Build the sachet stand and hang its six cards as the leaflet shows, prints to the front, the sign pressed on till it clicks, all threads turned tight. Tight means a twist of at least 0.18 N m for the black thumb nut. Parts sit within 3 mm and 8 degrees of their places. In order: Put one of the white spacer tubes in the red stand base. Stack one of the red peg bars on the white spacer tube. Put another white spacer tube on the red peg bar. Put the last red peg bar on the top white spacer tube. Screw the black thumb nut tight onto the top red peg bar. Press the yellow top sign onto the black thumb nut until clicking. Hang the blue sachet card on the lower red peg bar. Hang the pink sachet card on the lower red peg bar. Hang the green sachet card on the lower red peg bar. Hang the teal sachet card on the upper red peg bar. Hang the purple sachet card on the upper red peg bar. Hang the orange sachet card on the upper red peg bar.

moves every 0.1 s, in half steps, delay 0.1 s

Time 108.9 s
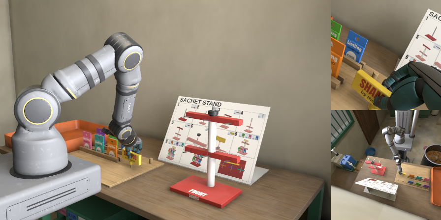C511 R470600557481591536562483577007t513529604i517550605m503548606e472498473

R529398468
R539380455
R546370448
R554370443
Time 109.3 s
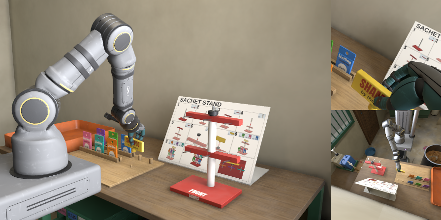C511 R475582551481591536562482576007t513529604i517550605m503548606e464484459

R565374440
R577382438
R588386436
R596392433
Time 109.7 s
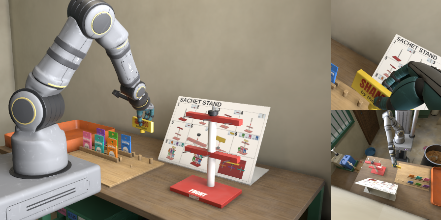C511 R486561541481592536562483577007t513529604i517550605m503548606e458480440

R602394434
R606398432e504524430
R606402432e507524449
R608408432
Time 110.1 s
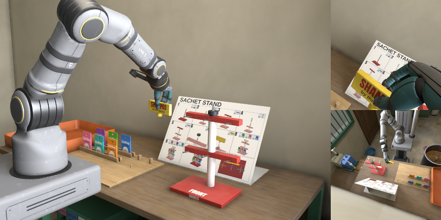C511 R503544530481592536562483577007t513529604i517550605m503548606e458483427

R612416433
R620434436500498500500
R628456439t500514495i500492497m501494497
R622484449
